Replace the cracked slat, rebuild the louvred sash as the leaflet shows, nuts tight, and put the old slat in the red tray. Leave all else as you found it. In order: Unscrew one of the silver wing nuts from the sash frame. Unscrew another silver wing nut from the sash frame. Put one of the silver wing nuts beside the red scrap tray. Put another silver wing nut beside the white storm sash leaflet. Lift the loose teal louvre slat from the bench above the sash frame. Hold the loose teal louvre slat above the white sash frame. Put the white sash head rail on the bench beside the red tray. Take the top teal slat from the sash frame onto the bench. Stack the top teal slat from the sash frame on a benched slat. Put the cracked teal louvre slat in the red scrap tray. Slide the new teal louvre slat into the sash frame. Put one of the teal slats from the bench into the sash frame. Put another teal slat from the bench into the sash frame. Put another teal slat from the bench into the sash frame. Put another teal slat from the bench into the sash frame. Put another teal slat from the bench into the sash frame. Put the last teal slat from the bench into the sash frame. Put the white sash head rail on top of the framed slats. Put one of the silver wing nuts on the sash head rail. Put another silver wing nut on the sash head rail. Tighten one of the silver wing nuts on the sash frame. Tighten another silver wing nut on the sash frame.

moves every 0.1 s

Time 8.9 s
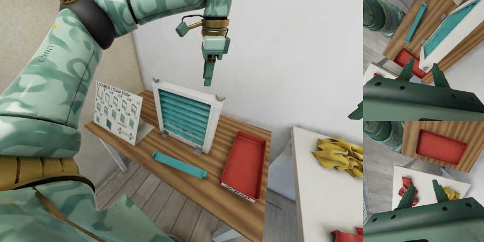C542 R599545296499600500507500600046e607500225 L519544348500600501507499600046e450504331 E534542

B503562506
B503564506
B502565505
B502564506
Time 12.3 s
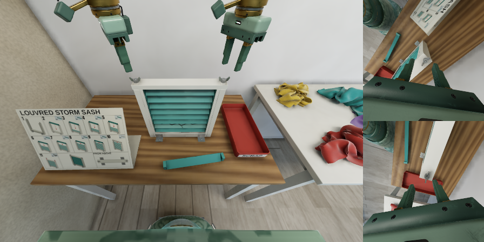C550 R539547350499600500451499587046e584501294 L455548346499600500448499586046e408505292 E500550

R494515510 L507517507
R498508503 L503509502
L501502499500500500500
R500500499
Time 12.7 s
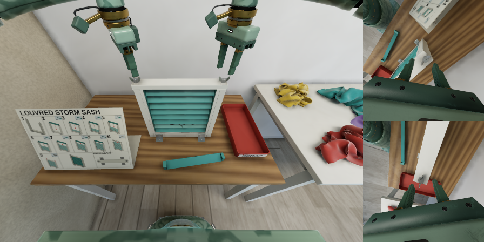C550 R538552353499600501451499587046e582504296 L456553348499600500448499586046e409507294 E500550

hold
hold
hold
R500498499
L499500499
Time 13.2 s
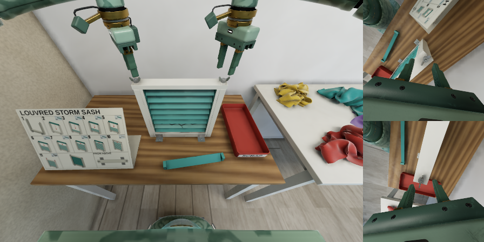C550 R538552353499600501451499587046e582504296 L456553348499600500448499586046e409507294 E500550

hold
hold
hold
R500508499 L501508500
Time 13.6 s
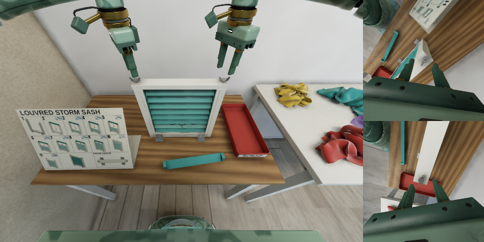C550 R538552353499600501451499587046e582504296 L456553348499600500448499586046e409507294 E500550

R500517499 L501517500
R500521500500501499500 L500521500499499500500
R501518501 L499518498
R506510508500499500500 L494510489500499499500
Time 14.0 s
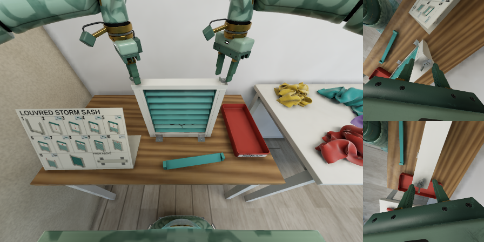C550 R538559353500600501452499587046e583507297 L456561348499600499448500585046e408512295 E500550

R511503516500498500500 L490503481500498499500
R504499520501498500500 L496499478500498500500
R493499520501497500500 L507499479500498500500
R482500512 L519499487499498500500
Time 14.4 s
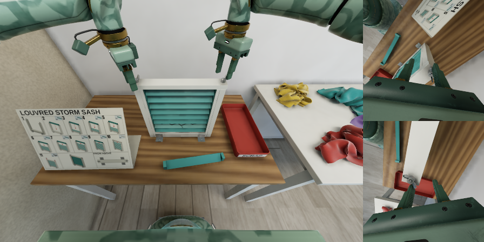C550 R539560361500600501449499586046e577509299 L455562340500600500445500584047e401512292 E500550

R475500502500498500500 L525499498499498500500
R476499490500498500500 L525499510499498500500
R480499481501497500500 L520499519500498500500
R491499476 L509499523500498499500
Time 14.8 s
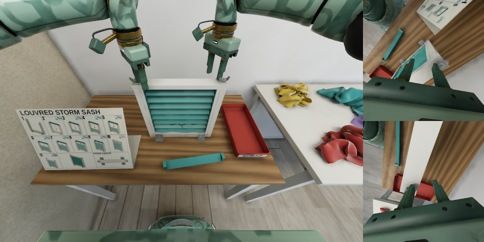C550 R530560358501600501445499584046e573509300 L464562343499600499442501582046e410512297 E500550

R504499477500498501500 L496499521501498499500
R516499485499498501500 L484499513501498500500
R523499495499498500500 L476499503501498500500
R524498507499498500500 L475499491501498500500
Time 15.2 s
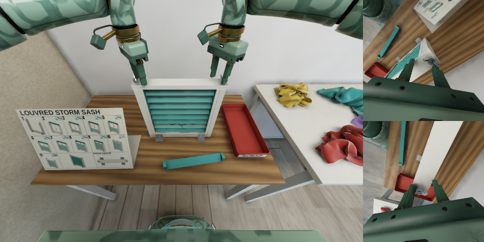C550 R535560352500600501443499582045e582507297 L459561349500600499440501580046e410512297 E500550

R520498517500498500500 L480499481500497500500
R509499522500497499500 L492499477500497500500
R496500521500497499500 L505499478500498500500
R484500514 L516500486500498500500
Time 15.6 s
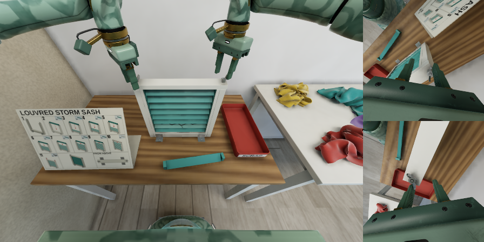C550 R539560360500600500440500580046e578509299 L456561341500600500437500578047e402512293 E500550

R477499505501498500500 L524500496499498500500
R475499492501497500500 L526499508499498500500
R479499481501497500500 L521499518500498500500
R489499475500498501500 L511499523500498500500
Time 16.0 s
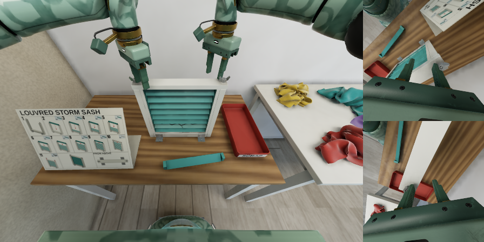C550 R530560358501600501437499577046e573508300 L465561343500600499434500575046e410512297 E500550

R501499476500498501500 L498499522500498500500
R513499484500498500500 L486499514501498500500
R521499492499498500500 L477499505501498500500
R524499505499498500500 L475499493501498500500
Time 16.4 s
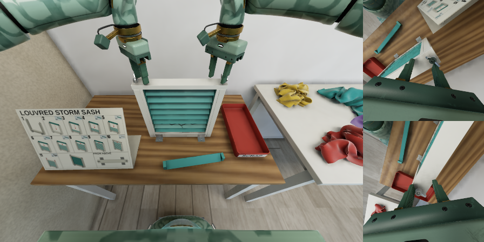C550 R534560352500600502434499575045e582507297 L461561349500600499432501573046e412512297 E500550

R521499516499498500500 L479499483501497500500
R512499522500498499500 L489499476500497500500
R500499523500498499500 L501499476500497500500
R487500516500497499500 L514500484
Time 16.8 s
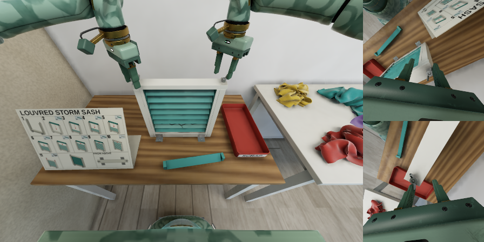C550 R539559359500600501432499574046e578508299 L456561342500600500429500571046e403512293 E500550

R478500506501497500500 L522500494499498500500
R475500493501498500500 L525499507499498500500
R478499482501498500500 L522499517500498500500
R487499475500497500500 L513499523500498500500
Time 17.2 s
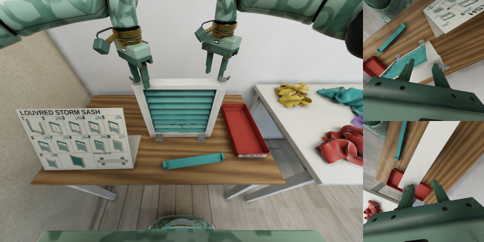C550 R530559358501600501429500571046e573508300 L465561343499600499427500568046e411512297 E500550

R499499474 L500499524501498500500
R512499482500498501500 L487499517501498499500
R520499491499498501500 L479499507501498499500
R523499503499498500500 L476500494501497500500
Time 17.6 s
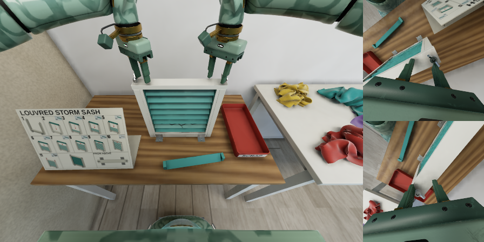C550 R533559351500600502427499568045e581506297 L461561350500600499424501565046e412512298 E500550

R521499515499498500500 L479500484
R513499522500498499500 L488499477500498500500
R502499523500498499500 L499498475500497500500
R489500517500497500500 L512499482
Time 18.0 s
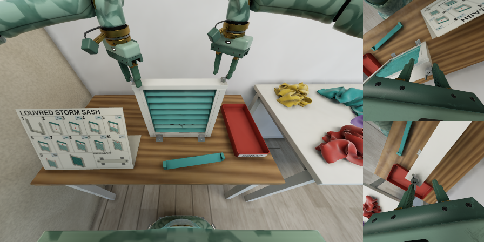C550 R538559359500600501425500566046e578508299 L457561342500600500422500563046e403512293 E500550

R480499508 L520500491499498500500
R476499495501498500500 L525500504499498500500
R478499484501498500500 L522499516499497500500
R486499476501497500500 L513499523500498500500
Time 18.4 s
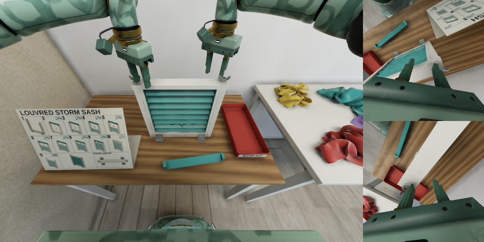C550 R530559358501600501422500563046e573508300 L465561343500600499420501559046e411512297 E500550

R496499473500497500500 L503499525501498500500
R509499479 L490499518501498500500
R519499488499498501500 L481499509501498500500
R523499501499498500500 L476499497501498500500
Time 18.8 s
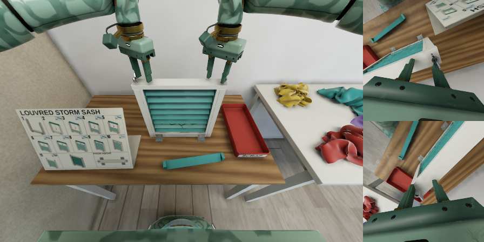C550 R532559350500600502420499560045e581506297 L462561351500600499418500557046e414512298 E500550

R522499514499498500500 L478499485500498500500
R513499522500498500500 L486499477500497500500e474504490
R505499524 L496499474500497500500
R500499515 L500499483
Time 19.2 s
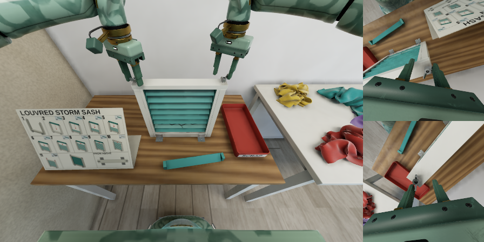C550 R538559358500600501418499558046e579507298 L457561343500600500416500554046e404513294 E500550

R499500505500499500500 L500500493
hold
hold
R500499500
